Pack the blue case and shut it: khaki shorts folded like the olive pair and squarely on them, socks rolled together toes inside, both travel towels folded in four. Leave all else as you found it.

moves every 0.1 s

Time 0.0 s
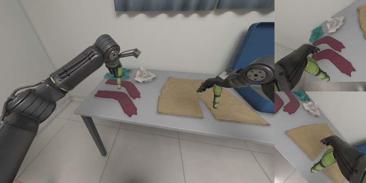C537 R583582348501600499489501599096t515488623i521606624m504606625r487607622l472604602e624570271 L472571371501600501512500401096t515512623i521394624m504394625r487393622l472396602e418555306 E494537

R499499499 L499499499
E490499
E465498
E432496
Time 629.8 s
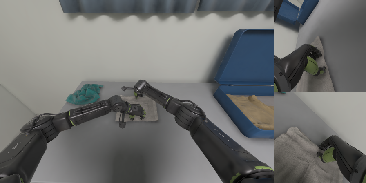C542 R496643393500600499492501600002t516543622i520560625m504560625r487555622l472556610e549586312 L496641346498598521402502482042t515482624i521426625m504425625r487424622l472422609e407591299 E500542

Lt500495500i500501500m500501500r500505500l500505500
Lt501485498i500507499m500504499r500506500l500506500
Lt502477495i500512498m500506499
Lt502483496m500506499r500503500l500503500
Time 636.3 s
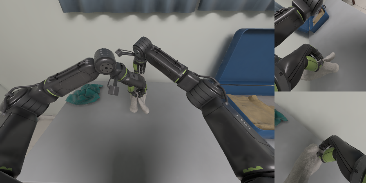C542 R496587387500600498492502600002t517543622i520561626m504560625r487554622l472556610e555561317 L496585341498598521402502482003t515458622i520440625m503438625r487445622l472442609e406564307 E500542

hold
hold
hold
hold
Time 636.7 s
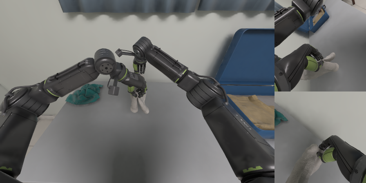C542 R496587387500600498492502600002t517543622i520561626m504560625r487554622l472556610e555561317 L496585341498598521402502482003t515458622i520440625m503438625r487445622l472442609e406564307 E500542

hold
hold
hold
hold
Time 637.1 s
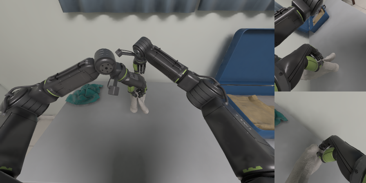C542 R496587387500600498492502600002t517543622i520561626m504560625r487554621l472556610e555561317 L496585341498598521402502482003t515458622i520440625m503438625r487445622l472442609e406564307 E500542

hold
hold
hold
hold
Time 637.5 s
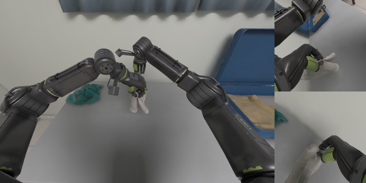C542 R496587387500600498492502600002t517543622i520561626m504560625r487554622l472556610e555561317 L496585341498598521402502482003t515458622i520440625m503438625r487445622l472442609e406564307 E500542

hold
hold
hold
hold
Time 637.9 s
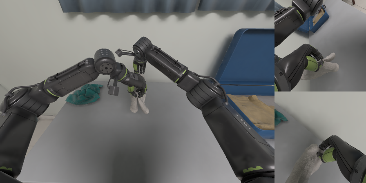C542 R496587387500600498492502600002t517543622i520561626m504560625r487554622l472556610e555561317 L496585341498598521402502482003t515458622i520440625m503438625r487445622l472442609e406564307 E500542

hold
hold
hold
hold
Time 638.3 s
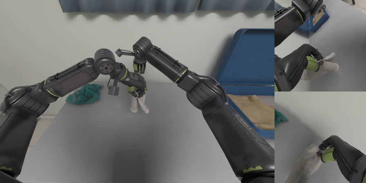C542 R496587387500600498492502600002t517543622i520561626m504560625r487554622l472556610e555561317 L496585341498598521402502482003t515458622i520440625m503438625r487445622l472442609e406564307 E500542

hold
hold
hold
hold
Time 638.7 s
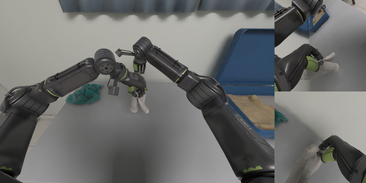C542 R496587387500600498492502600002t517543622i520561626m504560625r487554622l472556610e555561317 L496585341498598521402502482003t515458622i520440625m503438625r487445622l472442609e406564307 E500542

hold
hold
hold
hold
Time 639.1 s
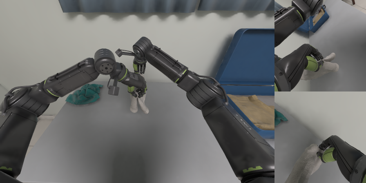C542 R496587387500600498492502600002t517543622i520561626m504560625r487554622l472556610e555561317 L496585341498598521402502482003t515458622i520440625m503438625r487445622l472442609e406564307 E500542

hold
hold
R501497499 L500497498
R501491499e500490500 L500491498e500492500
R500482498e499481500 L501482499e500483500
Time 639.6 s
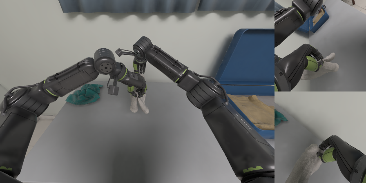C542 R496587387500600498492502600002t517543622i520561626m504560625r487554621l472556610e556561317 L496584340498598520402502482003t515458622i520440625m503438625r487445622l472442609e406563307 E500542

R500475499m501492497e499476500 L501475499e501477500
R501474498e498476500 L501474499e501476501
R501475499e499477500 L500475499e501477500
R501479499e499479500 L500480499e500480500
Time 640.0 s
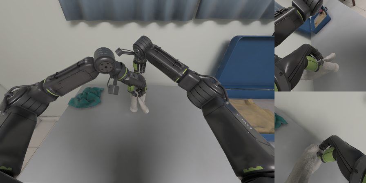C542 R496586387500600498492502600002t517543622i520560626m504560625r487554621l472556610e556560317 L496584341498598521402502482003t515458622i520440625m503438625r487445622l472442609e406563307 E500542

R500487498e499486500 L501487499e500486500
R501495498
hold
L500499498
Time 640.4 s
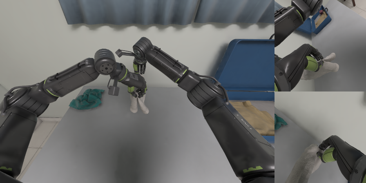C542 R497587387500600498492502600002t517543622i520560626m504560625r487554621l472556610e556561317 L496585341498598520402502482003t515458622i520440625m503438625r487445622l472442609e406563307 E500542

hold
hold
R500498499
hold
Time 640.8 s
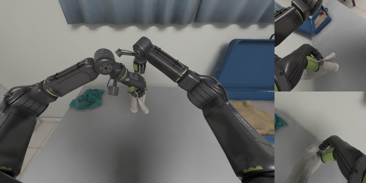C542 R496587387500600498492502600002t517543622i520560626m504560625r487554621l472556610e556561317 L496585340498598521402502482003t515458622i520440625m503438625r487445622l472442609e406563307 E500542

hold
hold
hold
B500497500
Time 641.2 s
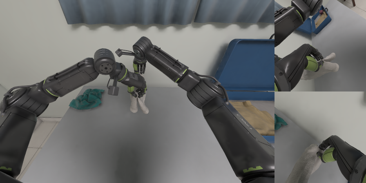C542 R496587387500600498492502600002t517543622i520560626m504560625r487554621l472556610e556561317 L496585340498598521402502482003t515458622i520440625m503438625r487445622l472442609e406563307 E500542

B500492500
B500486500
B500480500
B499475500
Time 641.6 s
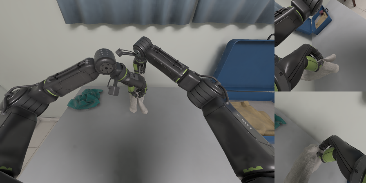C542 R497587387500600498492502600002t517543622i520560626m504560625r487554621l472556610e559561317 L497585340498598521402502482003t515458622i520440625m503438625r487445622l472442609e409563307 E500542

B499470500
B499465500
B500460500
B500456500
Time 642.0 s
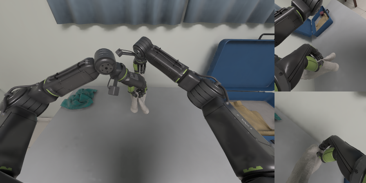C542 R497587387500600498492502600002t517543622i520560626m504560625r487554621l472556610e557561317 L496585340498598521402502482003t515458622i520440625m503438625r487445622l472442609e407563307 E500542

B499452500
B499448501
B499444501
B499441500
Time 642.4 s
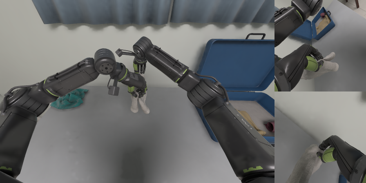C542 R497587387500600498492502600002t517543622i520560626m504560625r487554621l472556610e559561317 L496585340498598521402502482003t515458622i520440625m503438625r487445622l472442609e410563307 E500542

B499438500
B499436500
B499434500
B498432500
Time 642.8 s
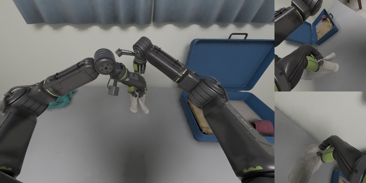C542 R496587387500600498492502600002t517543622i520560626m504560625r487554621l472556610e556561317 L496585340498598521402502482003t515458622i520440625m503438625r487445622l472442609e406563307 E500542

B499431501
B499430501
B499430500
B498429500
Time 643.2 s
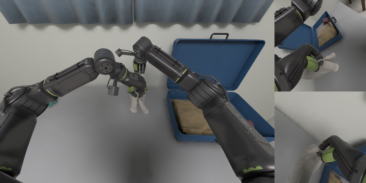C542 R496587387500600498492502600002t517543622i520560626m504560625r487554621l472556610e560561317 L496585340498598521402502482003t515458622i520440625m503438625r487445622l472442609e410563307 E500542

B499430500
B499431501
B499433501
B499434500
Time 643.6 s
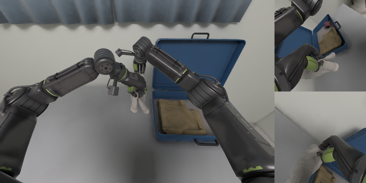C542 R496587387500600498492502600002t517543622i520560626m504560625r487554621l472556610e555561317 L496585340498598521402501482003t515458622i520440625m503438625r487445622l472442609e406563307 E500542

B499436500
B499440500
B499441500
B499445500
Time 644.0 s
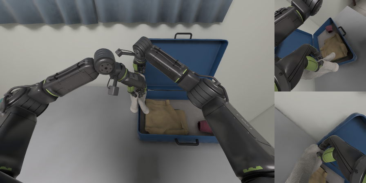C542 R496587387500600498492502600002t517543622i520560626m504560625r487554621l472556610e559561317 L496585340498598521402502482003t515458622i520440625m503438625r487445622l472442609e409563307 E500542

B499450501
B499454501
B499458500
B499462500
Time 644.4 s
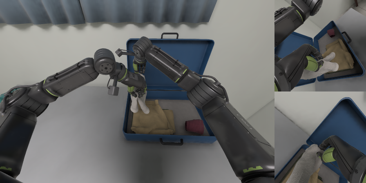C542 R496587387500600498492502600002t517543622i520560626m504560625r487554621l472556610e555561317 L496585340498598521402501482003t515458622i520440625m503438625r487445622l472442609e405563307 E500542

B499467500
B500471500
B500477500
B500482500
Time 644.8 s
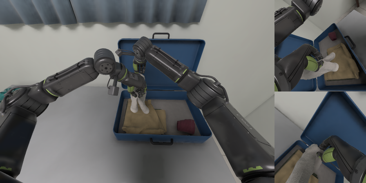C542 R496587387500600498492502600002t517543622i520560626m504560625r487554621l472556610e555561317 L496585340498598521402501482003t515458622i520440625m503438625r487445622l472442609e405563307 E500542

B499488500
B500493500
hold
hold
